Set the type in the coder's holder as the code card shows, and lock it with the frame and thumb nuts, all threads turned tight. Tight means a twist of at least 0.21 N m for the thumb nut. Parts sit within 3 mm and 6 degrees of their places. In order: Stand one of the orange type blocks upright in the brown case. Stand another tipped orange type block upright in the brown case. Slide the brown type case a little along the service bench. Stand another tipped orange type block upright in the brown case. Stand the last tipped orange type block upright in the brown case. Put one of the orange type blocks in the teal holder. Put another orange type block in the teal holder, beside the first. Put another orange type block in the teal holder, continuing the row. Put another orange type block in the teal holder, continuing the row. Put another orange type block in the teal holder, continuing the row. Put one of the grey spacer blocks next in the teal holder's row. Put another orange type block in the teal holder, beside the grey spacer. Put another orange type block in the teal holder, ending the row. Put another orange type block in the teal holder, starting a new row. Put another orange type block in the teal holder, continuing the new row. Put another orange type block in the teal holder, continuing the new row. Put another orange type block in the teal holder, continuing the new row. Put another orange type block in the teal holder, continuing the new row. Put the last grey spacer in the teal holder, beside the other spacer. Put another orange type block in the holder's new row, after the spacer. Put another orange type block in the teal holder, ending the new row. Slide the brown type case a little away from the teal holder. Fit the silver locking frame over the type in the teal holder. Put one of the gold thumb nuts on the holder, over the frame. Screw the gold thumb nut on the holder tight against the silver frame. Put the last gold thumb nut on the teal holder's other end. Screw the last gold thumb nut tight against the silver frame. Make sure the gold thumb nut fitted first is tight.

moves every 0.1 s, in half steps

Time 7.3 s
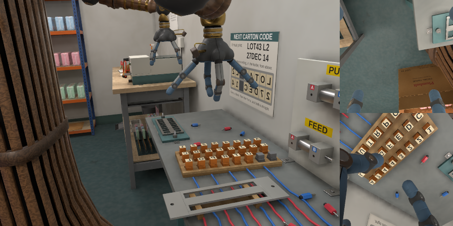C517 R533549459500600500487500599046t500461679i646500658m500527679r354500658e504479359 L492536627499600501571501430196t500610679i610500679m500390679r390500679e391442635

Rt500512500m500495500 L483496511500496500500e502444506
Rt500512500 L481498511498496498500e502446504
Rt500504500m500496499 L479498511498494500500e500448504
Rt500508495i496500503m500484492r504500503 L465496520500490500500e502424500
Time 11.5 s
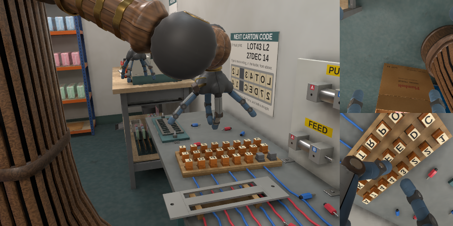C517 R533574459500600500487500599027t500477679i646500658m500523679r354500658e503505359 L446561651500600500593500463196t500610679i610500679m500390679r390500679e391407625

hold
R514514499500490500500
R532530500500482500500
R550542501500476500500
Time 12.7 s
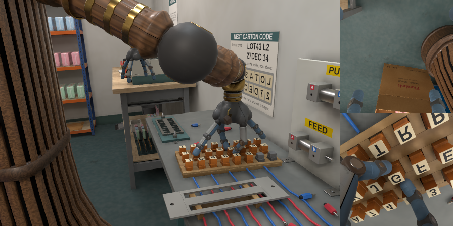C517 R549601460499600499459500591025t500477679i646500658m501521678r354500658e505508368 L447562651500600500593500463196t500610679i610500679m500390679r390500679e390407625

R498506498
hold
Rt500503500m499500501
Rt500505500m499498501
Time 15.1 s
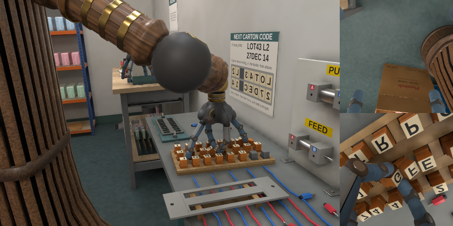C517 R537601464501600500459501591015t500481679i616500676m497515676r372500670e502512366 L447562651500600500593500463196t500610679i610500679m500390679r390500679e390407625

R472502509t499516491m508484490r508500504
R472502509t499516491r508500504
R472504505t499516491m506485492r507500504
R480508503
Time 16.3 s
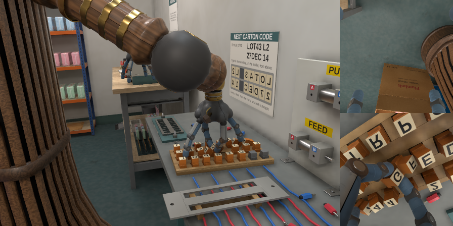C517 R535600465501600501459500591014t500481679i616500676m501515676r380500675e502512366 L447562651500600500593500463196t500610679i610500679m500390679r390500679e391407625

R502484498
R502476498t500511494i499500501m499489493r504500502
R500468498t500508496m499492496
R498462498t500507497m499494497
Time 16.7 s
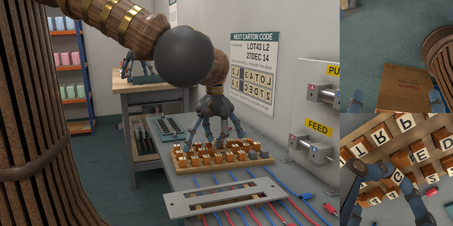C517 R535594465500600500459500591015t500481679i616500677m501516676r385500677e504510366 L447562651500600500593500463196t500610679i610500679m500390679r390500679e391407625

R498460498
R498460498m499493496
R500466498t500507496
R500482498
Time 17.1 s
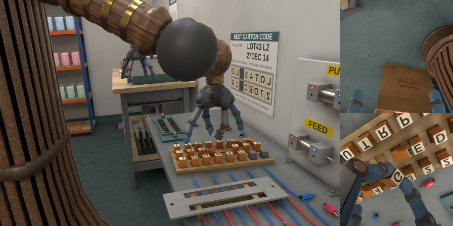C517 R536586465500600500459500591016t500481679i615500677m501516677r385500677e505507365 L447562651500600500593500463196t500610679i610500679m500390679r390500679e391407625

hold
hold
hold
R496498498
R504504498500504500500t500504498m499494497r499500500
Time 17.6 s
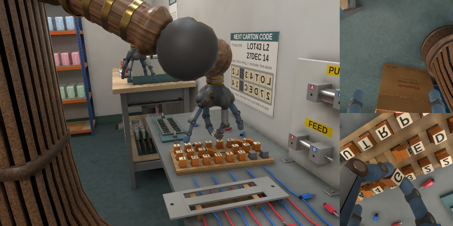C517 R536587465500600500459500591016t500481679i615500677m501516677r385500677e505507365 L447562651500600500593500463196t500610679i610500679m500390679r390500679e391407625

R516514495500512500500t500503498i502500499m499496498r498500499
R522522495500516500500i505500497m499497498r495500498e501506510
R524528495500514498500t500503499i508500496r493500496
R518530495500510498500t500502499i509500495r491500496
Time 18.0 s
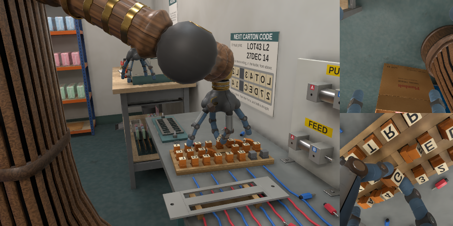C517 R541592464500600500469500595017t500480679i621500674m500517676r379500674e505508367 L447562651500600500593500463196t500610679i610500679m500390679r390500679e391407625

R506530496i508500496r492500496
R500528498i506500497m500498499r494500497
R496526498i505500497r496500497
R498520498r496500498
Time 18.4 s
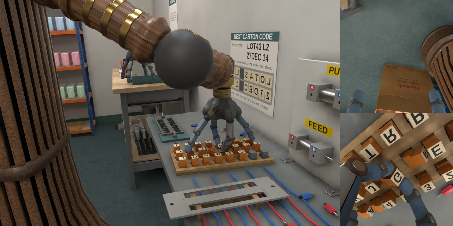C517 R541599464500600500470500595017t500480679i629500670m500517676r372500670e504511368 L447562651500600500593500463196t500610679i610500679m500390679r390500679e391407625

Ri503500498r497500498
R498500498
hold
R498498498500502500500
hold
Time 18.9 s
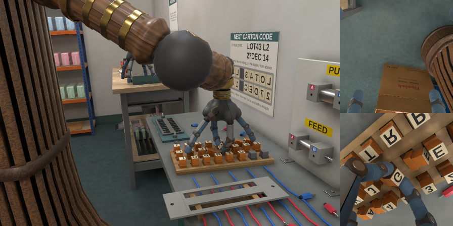C517 R541599464500600500470500596017t500480679i631500669m500517676r369500669e503512368 L447562651500600500593500463196t500610679i610500679m500390679r390500679e391407625

hold
hold
R500506500500496500500
R502514500500494500500
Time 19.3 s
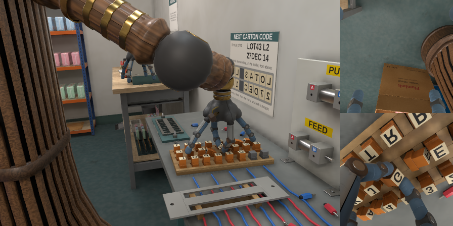C517 R542600464500600500469500595017t500480679i631500669m500517676r369500669e503512369 L447562651500600500593500463196t500610679i610500679m500390679r390500679e391407625

R502512498
R504506498
R504502500
R506500500
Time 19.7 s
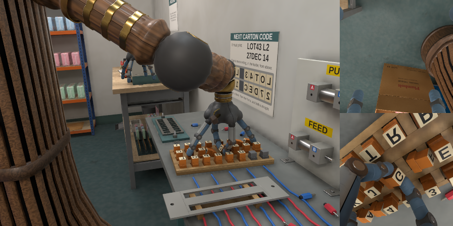C517 R543602464500600500468500595017t500480679i631500669m502516676r369500669e504512369 L447562651500600500593500463196t500610679i610500679m500390679r390500679e391407625

R506498500
R508496500
R508498500i499500501m497496498r501500501
R506498498t500503499i497500502m498495498r503500502
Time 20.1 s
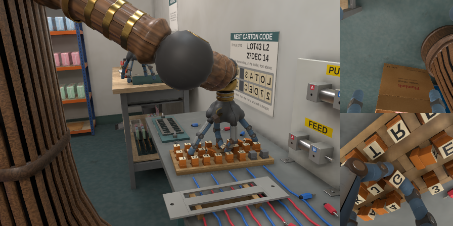C517 R544601465500600500468500595017t500480679i631500669m500517676r369500669e504512370 L447562651500600500593500463196t500610679i610500679m500390679r390500679e391407625

R502498498i495500503m499494498r505500503
Ri495500503m500494497r505500503
Ri494500503r505500503
Rr505500502
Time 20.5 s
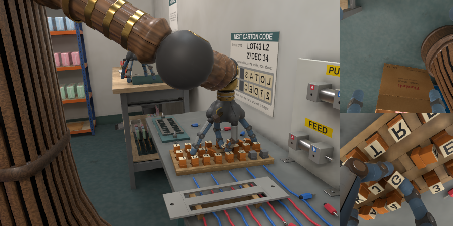C517 R545601465500600500468500595016t500480679i624500673m500516676r375500673e504512370 L447562651500600500593500463196t500610679i610500679m500390679r390500679e391407625

R500500498t500504498i496500502r504500502
R502500498
R506498500
R508498500
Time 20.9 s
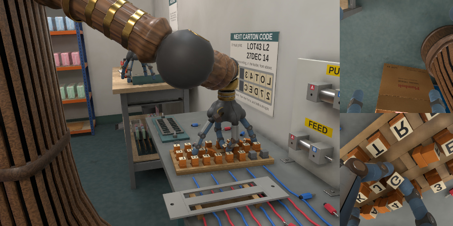C517 R546601465500600499468500595016t500481679i622500674m500516676r378500674e505512371 L447562651500600500593500463196t500610679i610500679m500390679r390500679e391407625

R506498500
R506498498t500503499i501500500m500496498r499500500
R506498498m500494497
R502494498m500496498r499500499
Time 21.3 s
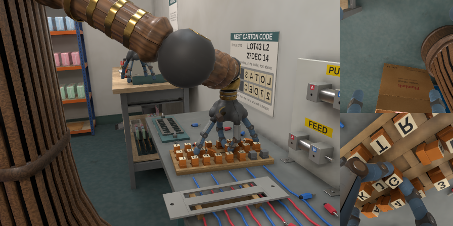C517 R547600465500600500468500595016t500480679i623500674m500516676r377500674e505511372 L447562651500600500593500463196t500610679i610500679m500390679r390500679e391407625

R496490498t500503499i501500499
R490490497t500502499i503500498m500498500r496500498
R484494497i506500497r494500497e502494496
R480498497i506500496m500498499r494500497
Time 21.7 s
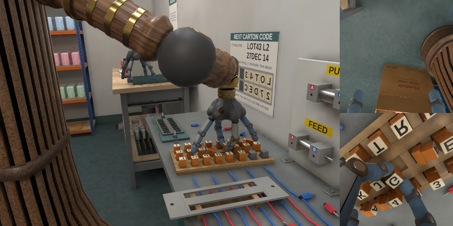C517 R545599465500600500468500595017t500480679i627500671m500517677r373500672e505510370 L447562651500600500593500463196t500610679i610500679m500390679r390500679e391407625

R484498495t500503498i505500497m500497498r496500497
R488500497
hold
hold
hold
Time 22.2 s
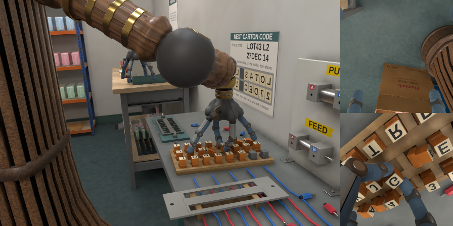C517 R543599465500600500468500595017t500480679i631500669m500517677r370500669e505511370 L447562651500600500593500463196t500610679i610500679m500390679r390500679e391407625

hold
R492500494500502500500
R488502491500504500500
R490504492
R494506494
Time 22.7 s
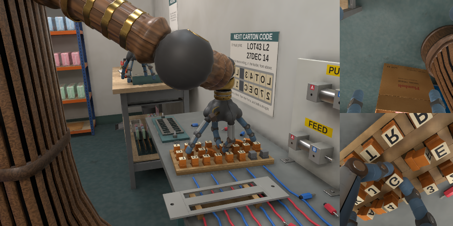C517 R542600464500600500470500595017t500480679i631500669m500517677r370500669e504512368 L447562651500600500593500463196t500610679i610500679m500390679r390500679e391407625

R496508498
R496506498t500502499r499500500
R496504498t500501500m500499500
Rt500500499m500501501r501500500
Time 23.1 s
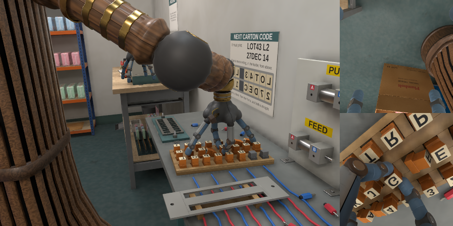C517 R542601463500600500470500595017t500479679i631500669m500516676r368500669e503512368 L447562651500600500593500463196t500610679i610500679m500390679r390500679e391407625

Rt500499500m500502501
Rt500498500m500503500 L498498498
Rr499500500
Rt500498500i501500499r498500499
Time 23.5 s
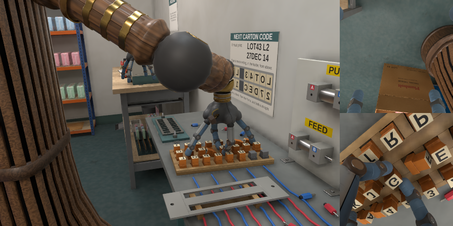C517 R541601463500600499470500595022t500478679i631500669m499519677r370500669e503512368 L447562651500600500593500463196t500610679i610500679m500390679r390500679e391407625

Ri505500497m500501501r495500497
R498496498i510500493m500502501r491500493
R498484498i511500492m501503502r489500492
R498470498i508500493r491500493
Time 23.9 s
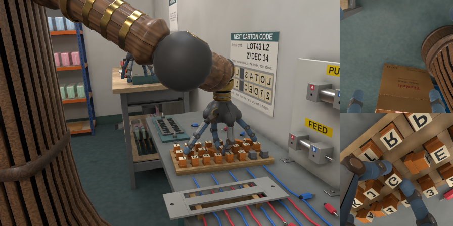C517 R541600463500600500470500595025t500477679i640500663m500521678r361500663e503512368 L447562651500600500593500463196t500610679i610500679m500390679r390500679e391407625

R490464497i505500495r494500495
R478466497i503500497m500501500r496500497
R462478496500498500500
R450492493500496500500i505500496r499500499
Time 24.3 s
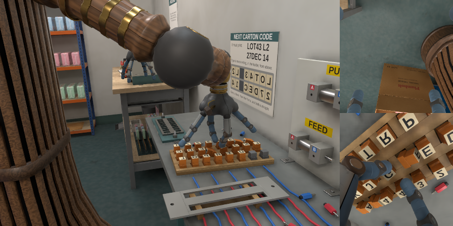C517 R537593463500600500469500595026t500477679i641500662m500522679r354500657e503510365 L447562651500600500593500463196t500610679i610500679m500390679r390500679e391407625

R452500494500496500500i505500496e493502488
R462500494
R478500495
hold
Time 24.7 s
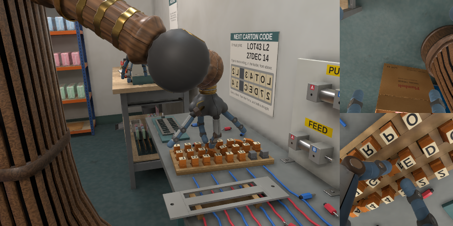C517 R529594462501600500468500595027t500477679i645500659m500523679r354500658e501511362 L446562651500600500593500463196t500610679i610500679m500390679r390500679e391407625

hold
hold
hold
hold
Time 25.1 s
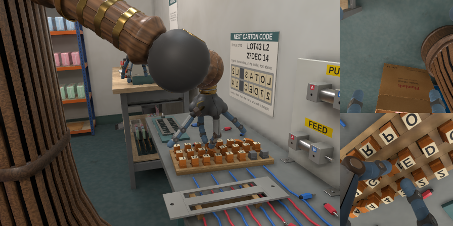C517 R529594462500600500468500595027t500477679i645500659m500523679r354500657e501511363 L447562651500600500593500463196t500610679i610500679m500390679r390500679e391407625

R498510498
R496522498
R496526500
R498522498
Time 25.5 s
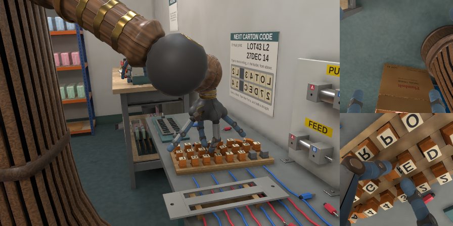C517 R529598462500600500468500595027t500477679i645500659m500523679r354500657e500513363 L447562651500600500593500463196t500610679i610500679m500390679r390500679e391407625

R498520498
R498516498
R498508498
R498502498
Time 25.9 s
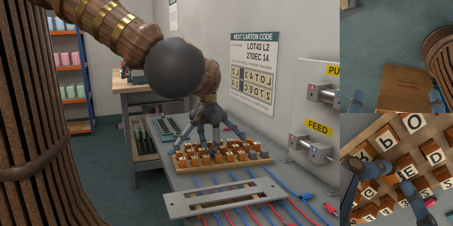C517 R529601462500600500468500595026t500477679i645500659m499522678r354500657e500514364 L447562651500600500593500463196t500610679i610500679m500390679r390500679e391407625

Rm501501501
Rt500503500m501499501
Rt500505500m501496501
Rt500505500m501495500
Rt500506500m501494500
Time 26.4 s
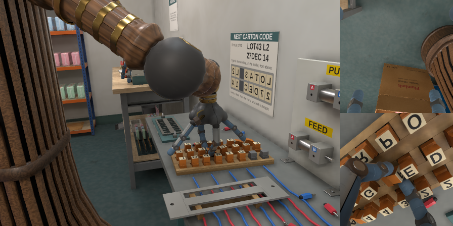C517 R529601462500600500468500595019t500481679i645500659m499519679r354500657e499515364 L447562651500600500593500463196t500610679i610500679m500390679r390500679e391407625

Rt500500499m501494500
R498500498500498500500t500503498i501500499m501496498r501500501
Rt500507496i497500502m501492495r505500504
Ri494500505m501494495r508500506
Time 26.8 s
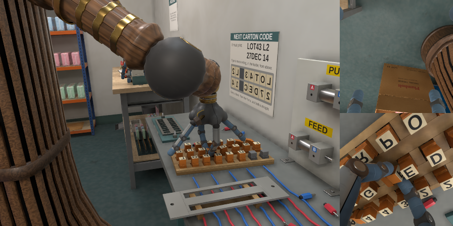C517 R529601462500600500467500594016t500481679i643500661m499517679r356500659e500514364 L447562651500600500593500463196t500610679i610500679m500390679r390500679e391407625

Rt500508497i493500506m501493496r508500506
Rt500507497i496500503m501492496r508500506
Ri497500502r507500505
Rr507500505
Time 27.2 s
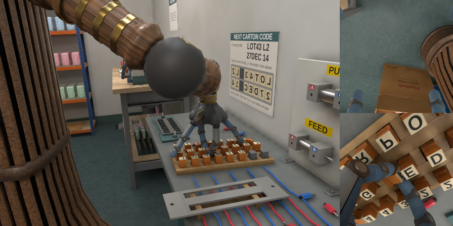C517 R529601462500600500467500594016t500482679i634500667m499518679r366500666e500514364 L447562651500600500593500463196t500610679i610500679m500390679r390500679e391407625

Ri496500502r507500505
Ri495500503r507500504
R504498498i495500503r507500504
R510498499i494500504r507500504
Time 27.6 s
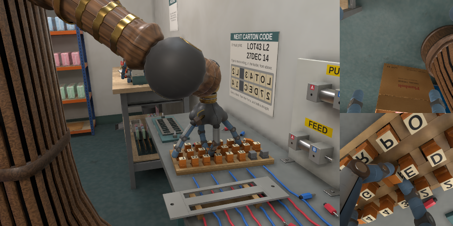C517 R530601462500600500467500594016t500482679i629500670m499518679r374500671e500514364 L447562651500600500593500463196t500610679i610500679m500390679r390500679e391407625

R512498499t500505497m500492496r504500503
R510500499t500504498i499500500m499494497r499500500
R508498500i503500498r495500497
R504496500r494500497
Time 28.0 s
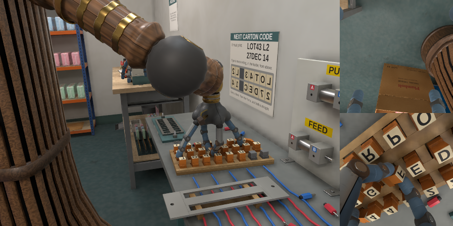C517 R532601462500600500467500594016t500482679i626500672m500518679r376500673e500514365 L447562651500600500593500463196t500610679i610500679m500390679r390500679e391407625

R506494500500502498500i503500498r495500497
R506494498t500505498m499493497
R506496498m500494497
R506496500t500504498i501500499
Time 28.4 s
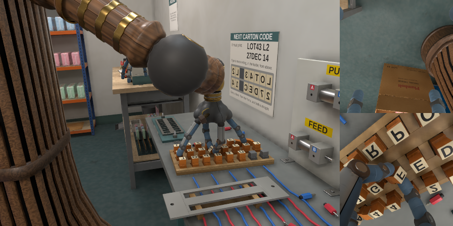C517 R534600463500600500468501595016t500482679i629500670m499518679r371500670e501513365 L447562651500600500593500463196t500610679i610500679m500390679r390500679e391407625

R506496500500502500500i502500499r499500499
R508496500r498500499
R508498500
R506498500
